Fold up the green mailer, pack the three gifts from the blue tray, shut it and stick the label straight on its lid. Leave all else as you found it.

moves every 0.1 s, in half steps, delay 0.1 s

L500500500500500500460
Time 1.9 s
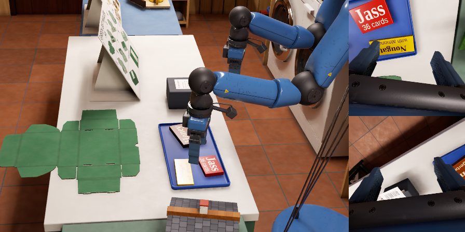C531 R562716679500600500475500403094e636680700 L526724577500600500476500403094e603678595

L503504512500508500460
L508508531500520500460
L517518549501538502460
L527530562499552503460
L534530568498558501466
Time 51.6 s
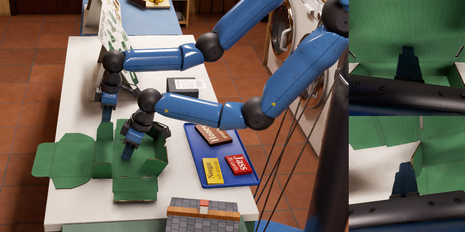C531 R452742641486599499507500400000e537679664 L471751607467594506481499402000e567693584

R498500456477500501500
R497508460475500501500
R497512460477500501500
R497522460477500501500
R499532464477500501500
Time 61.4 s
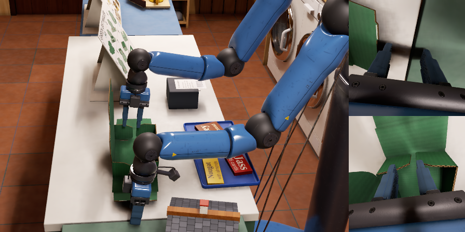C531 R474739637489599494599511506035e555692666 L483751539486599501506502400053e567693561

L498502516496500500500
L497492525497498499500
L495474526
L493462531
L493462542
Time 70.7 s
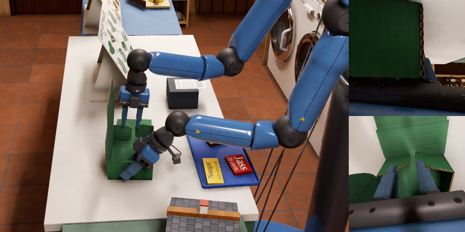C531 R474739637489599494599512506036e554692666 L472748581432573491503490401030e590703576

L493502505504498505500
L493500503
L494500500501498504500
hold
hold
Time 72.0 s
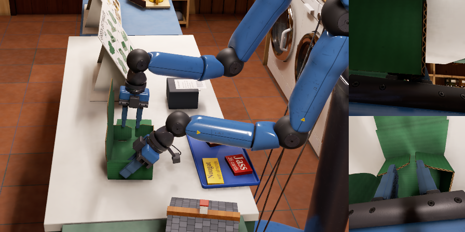C531 R474739637489599494599511506035e554692666 L471747582431572494503494400014e591703576

L497536499496496500500
L497542499
L497546499
L499550498
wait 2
L497542499493494498506
L497534499
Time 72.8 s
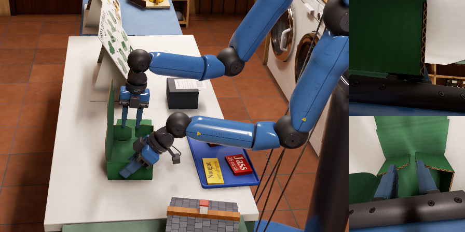C531 R474739637488599494599512506035e554692666 L471747582431572495502495400013e590702576

L497532499
L497532499494496500506
L498534501
L498538501
L498540501
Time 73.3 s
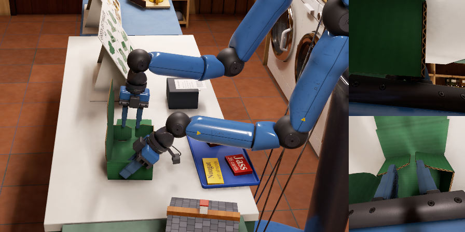C531 R474739637488599494599512506035e554692666 L471747582431572494502494400014e590703576

L498542501
L498542501
hold
hold
L497542499496496500516
L497542499494496500500
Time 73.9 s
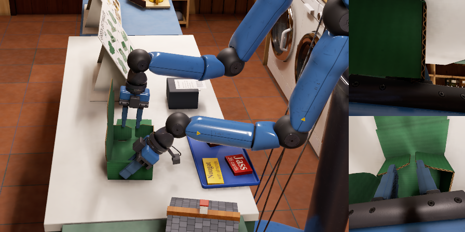C531 R474739637488599494599512506035e554692666 L471748582431572494502494400014e590703576

L497542499492496501500
L498540501490496502500
hold
L496532501
L496526501
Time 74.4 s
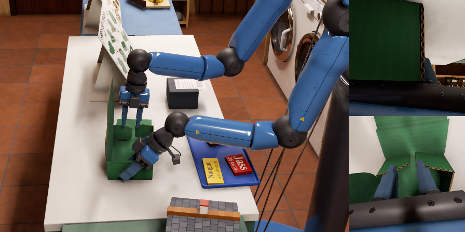C531 R474739637489599494599512506036e554692666 L471749582432573492502490400030e589702576

L496522501
L496522501
hold
hold
R499522498 L496510501500498504500
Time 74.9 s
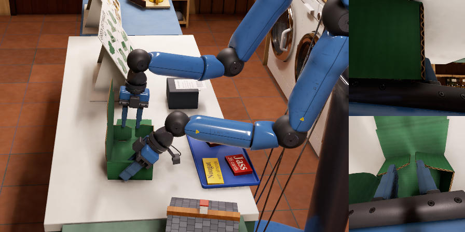C531 R474739637489599494599512506036e554692666 L471748581432573491502490401030e590702576

R497522497 L494500500
R497522497 L490498497
L487500499
L488504498
L490508497
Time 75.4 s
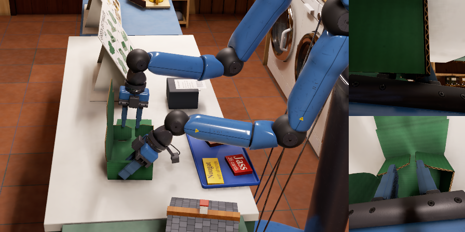C531 R474739637489599494599511506035e554692665 L470747582431572491503490401030e589702576

L493516498
L493522498
L495522498
hold
hold
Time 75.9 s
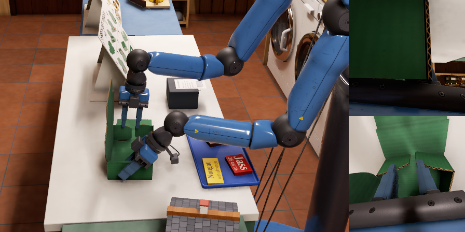C531 R474739636489599494599511506035e554692665 L470748582431572491503490401030e589702576

L494520496500500500495
L492522497
L492522497
L493522494499500503495
hold
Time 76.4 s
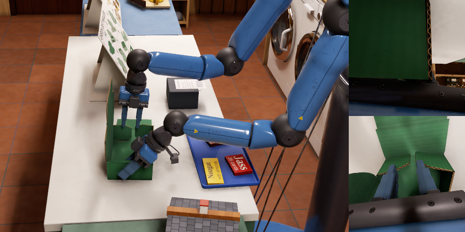C531 R474739636489599494599511506035e554692665 L470748582432573492502490400024e588702576

L493522492499498503495
hold
L493522492497498503495
hold
L493522494497500503495
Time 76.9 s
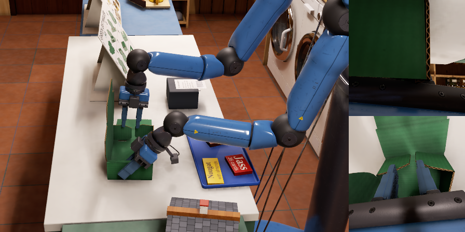C531 R474739636489599494599511506035e554692665 L470748582432573492502491400019e588702576

hold
L494522496497498503495
hold
hold
R496518489500504496500
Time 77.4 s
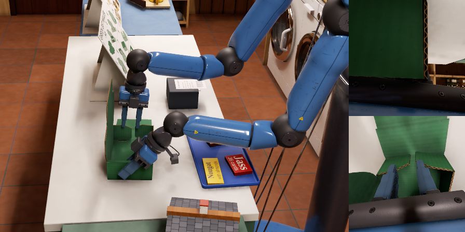C531 R474739636489599494599511506035e554692665 L470748582432573492502492400015e588702576

R498510484498508494500 L492522497497500503495
R511492496490506487500
R526476516479500478500 L494522496
R531474531461498483500
R533484534450500492500
